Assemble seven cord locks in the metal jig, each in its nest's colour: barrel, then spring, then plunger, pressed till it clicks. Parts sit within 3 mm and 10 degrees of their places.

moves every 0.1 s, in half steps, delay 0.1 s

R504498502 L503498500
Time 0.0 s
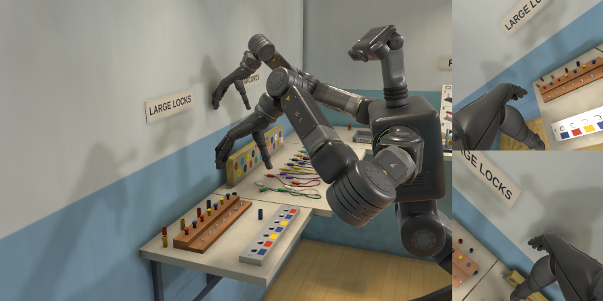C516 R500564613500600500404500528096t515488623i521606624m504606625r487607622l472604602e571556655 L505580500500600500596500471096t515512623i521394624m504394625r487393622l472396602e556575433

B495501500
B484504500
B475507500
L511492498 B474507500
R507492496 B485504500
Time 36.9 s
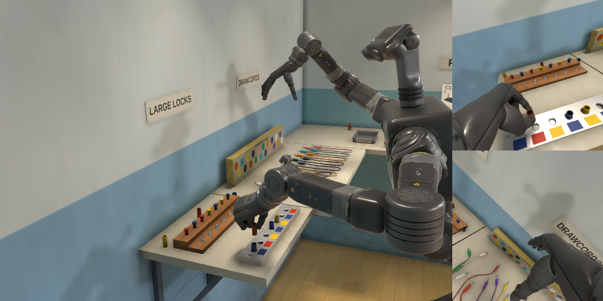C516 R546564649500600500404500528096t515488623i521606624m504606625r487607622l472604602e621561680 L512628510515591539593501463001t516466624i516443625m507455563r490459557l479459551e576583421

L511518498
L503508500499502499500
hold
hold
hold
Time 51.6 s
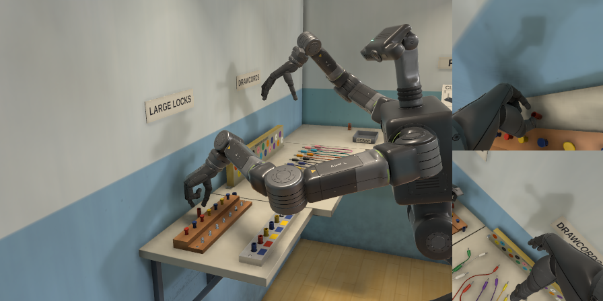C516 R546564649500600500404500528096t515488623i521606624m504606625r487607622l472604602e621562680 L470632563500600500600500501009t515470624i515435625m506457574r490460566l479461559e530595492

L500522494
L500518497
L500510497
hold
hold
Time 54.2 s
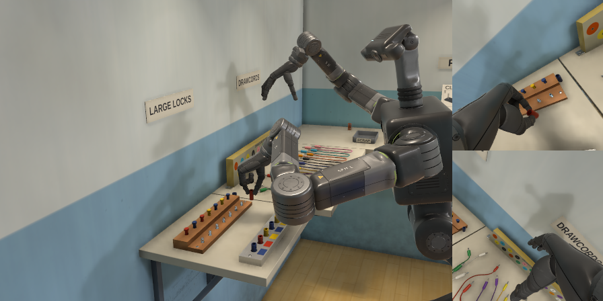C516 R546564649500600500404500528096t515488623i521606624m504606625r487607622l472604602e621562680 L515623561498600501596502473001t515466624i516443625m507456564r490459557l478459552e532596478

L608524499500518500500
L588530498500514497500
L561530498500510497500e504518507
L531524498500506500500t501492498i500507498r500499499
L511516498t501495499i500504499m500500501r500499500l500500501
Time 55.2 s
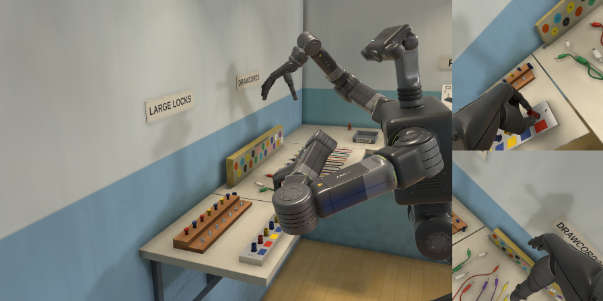C516 R546564649500600500404500528096t515488623i521606624m504606625r487607622l472604602e621562680 L539631561498600501591502459002t515466624i516442626m507456566r490458559l479459553e534602479

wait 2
L502498496504502502500
L503500494508504506500
L505502493510504507500
L503506494505502506500
L500508497
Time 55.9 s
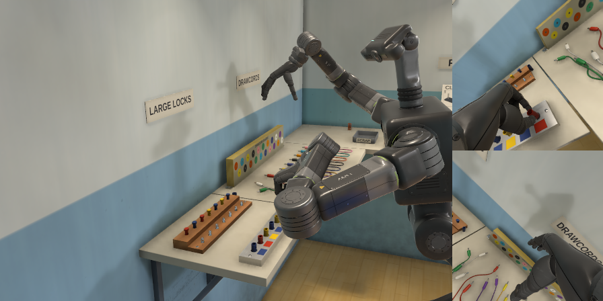C516 R546564649500600500404500528096t515488623i521606624m504606625r487607622l472604602e621562680 L540631561494600506590507458002t515466624i516442626m507456566r490458559l479459553e534603477

L500510497
L500510497
L501508499
L501508499
L501508499
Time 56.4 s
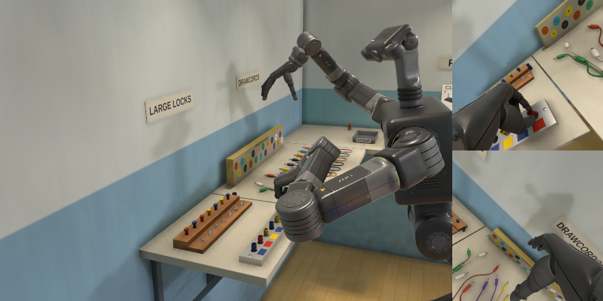C516 R546564649500600500404500528096t515488623i521606624m504606625r487607622l472604602e621562680 L540634561494600506590508458002t515466624i516442626m507456566r490458559l479459553e535605475

L501506499
hold
L501500499
hold
hold
Lt501496499i501504499m500500501l500500501
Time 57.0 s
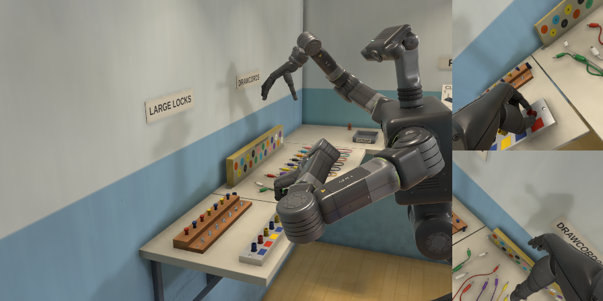C516 R546564649500600500404500528096t515488623i521606624m504606625r487607622l472604602e621562680 L540635561494600506590508458002t515466624i516442626m507456566r490458559l479459553e536606475

L500496497t500499500i500501500l500500501
Lt500501500i500499500m500500499l500500499
Lt500501500i500499500m500500499l500500499
Lt500502500i500498500
L501496499t500502500i499497500
L503490497t500505500i499493500m500500502r500500501l501500501
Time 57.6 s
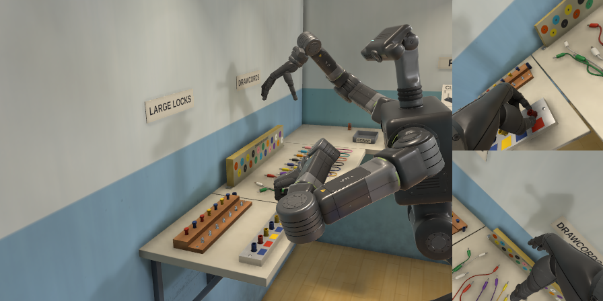C516 R546564649500600500404500528096t515488623i521606624m504606625r487607622l472604602e621562680 L539635561494600506590508458005t515468625i516440626m507456565r490459559l478459553e536606475

L501482499t500504500m500500505r500502503
L501472499t500502500i499497500l500500502
L499468501i500499499m499500505r500502503
L487474509i500501499m500501503r500500502l501502503
L474484522499500499500m500500503r500500502l501502503e491484514
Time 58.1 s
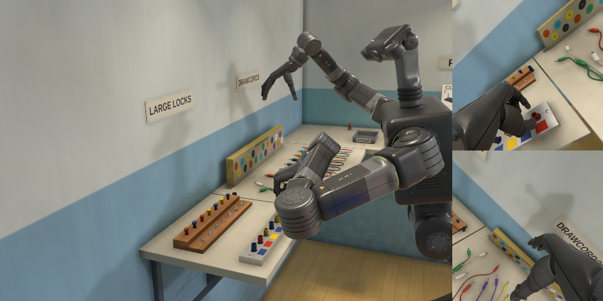C516 R546564649500600500404500528096t515488623i521606624m504606625r487607622l472604602e621562680 L539630561494600506590508458011t515472625i515435626m506456571r490461562l478459555e535604476

L450494540m500500502r500500502l501501504e490484525
L431496555497498497500r500500502l500500502e489486538
L418498565497498497500l500500502e488490549
L415498567497500497500r500499501e488488555
L414498569497500497500r500499501e490486560
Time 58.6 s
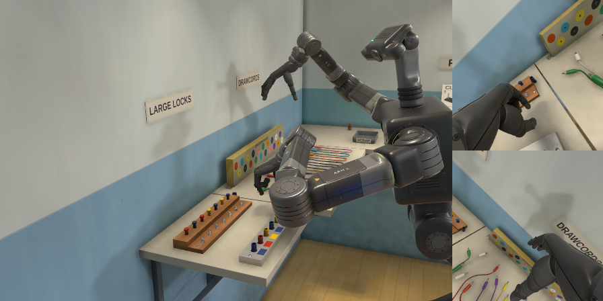C516 R546564650500600500404500529096t515488623i521606624m504606625r487607622l472604602e621561680 L524629574497600503591505458011t515472625i515435625m506457574r490461565l479461559e532600484

L414496569497498497500e493484566
L417496569499498499500e496484569
L424500562499498499500e499486566
L440506547
L462512530500500500500
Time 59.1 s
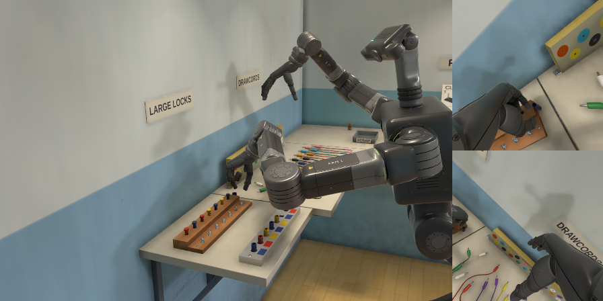C516 R546564650500600500404500529096t515488623i521606624m504606625r487607622l472604602e621561680 L503629591500600500591500459011t515472625i515435625m506457574r490460566l479461560e530596501

L482514513
L494512503
hold
hold
hold
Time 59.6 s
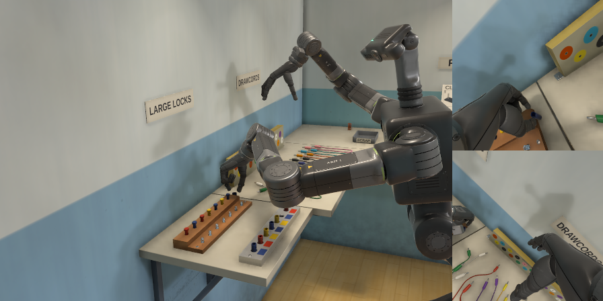C516 R546564649500600500404500528096t515488623i521606624m504606625r487607622l472604602e621561680 L499632594500600500591500459011t515472625i515435625m506457574r490460566l479461560e531597505

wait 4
L501508499
L501516499
L501520499
L501516499
L503510497
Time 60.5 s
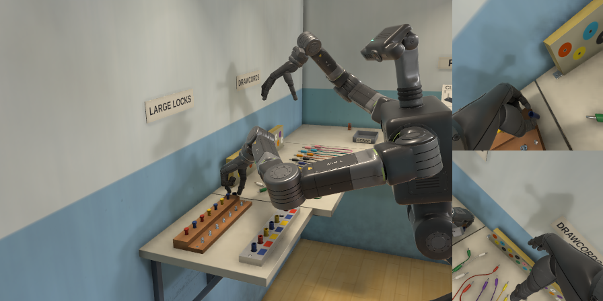C516 R546564649500600500404500528096t515488623i521606624m504606625r487607622l472604602e621561680 L499635594500600500591500459011t515472625i515435625m506457574r490460566l479461560e531598505

hold
hold
hold
L500498497t500494500i500504500
hold
Lt500494500i500504500
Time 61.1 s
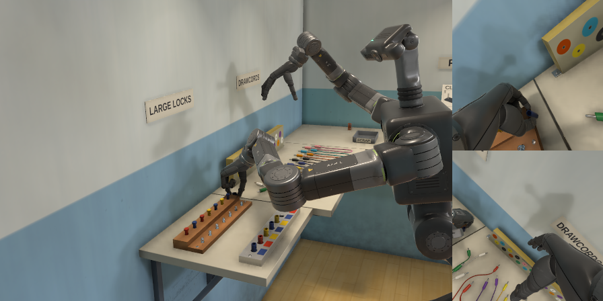C516 R546564649500600500404500528096t515488623i521606624m504606625r487607622l472604602e621561680 L499637594500600500591500459007t515469625i515437625m506457574r490460566l479461560e532599505

L501498499t500494500i500505500
Lt500498499i500502499
Lt501494498i501506498m500500499r500500499l500500499
L501490499t501490496i502510496m500500497r500500497l501500497
L501480499t501488496i502511497
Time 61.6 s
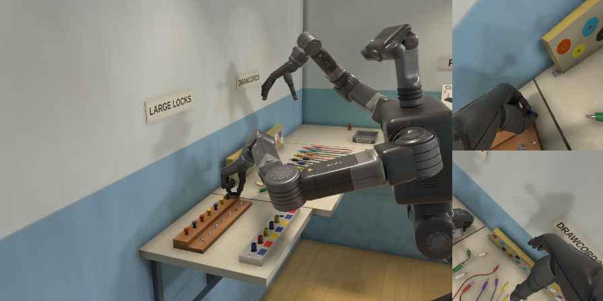C516 R546564649500600500404500528096t515488623i521606624m504606625r487607622l472604602e621561680 L499637594500600500591500459002t515465624i516439625m506456573r490460565l479461559e532599505

L501466499m500500497r500500497l501499497
L502458496500498500500m500500497r500500497l501499497
L506460492500496500500t500490497m500500497
L512470484500492500500m500500497r500500497l500500498
L527484467500482500500e496492484
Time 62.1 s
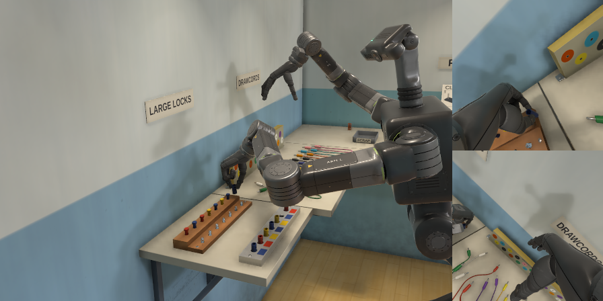C516 R546564649500600500404500528096t515488623i521606624m504606625r487607622l472604602e621561680 L500629593500600500592500461001t515464624i516440625m507456568r490460561l479460555e531596505

L539492451500472500500m500500497r500499497l500500498
L548498440500464500500
L552498436500462500500
L554498434499462501500m500499497r500499498l500499499e499504479
L557500432499460501500e495486477
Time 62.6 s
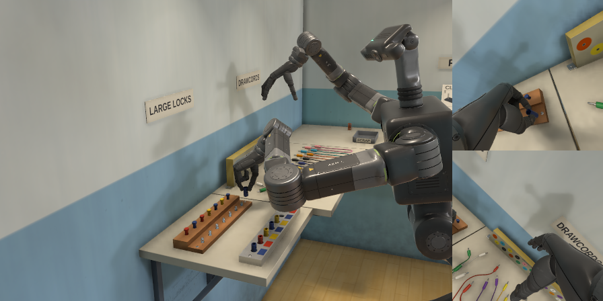C516 R546564649500600500404500528096t515488623i521606624m504606625r487607622l472604602e621561680 L510627580499600501599501487001t515464624i516440625m507456565r490459558l479460552e531597500

L555498433500460500500e494470479
L555498433499460499500r499499499l500499499e492460480
L554498434499460499500e491440481
L555500433499460499500e491420484
L554498434500462500500e495410488
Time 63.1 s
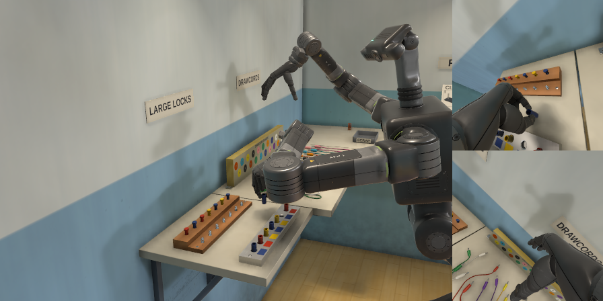C516 R546564649500600500404500528096t515488623i521606624m504606625r487607622l472604602e621561680 L524628564498600500598501521002t515464624i516440625m507455563r490458556l478458551e529589494

L552500436499464499500e499420493
L542504448499470499500e502442496
L528510463499478499500e503464500
L515514478499486499500e501478501
L507514490e501486507
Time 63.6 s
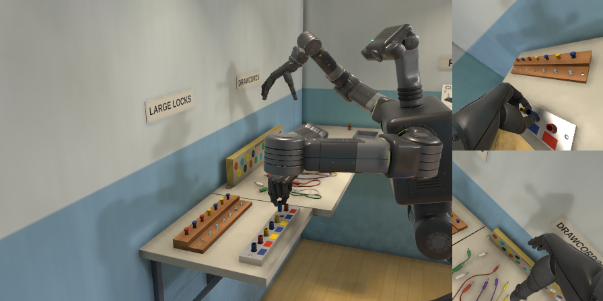C516 R546564649500600500404500528096t515488623i521606624m504606625r487607622l472604602e621561680 L534629551498600500589502545002t515464624i516440625m507455563r490458556l478458551e528572491

hold
L501500499
hold
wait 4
L501498499499506501500e500490500
L501500499497518503500e504472502
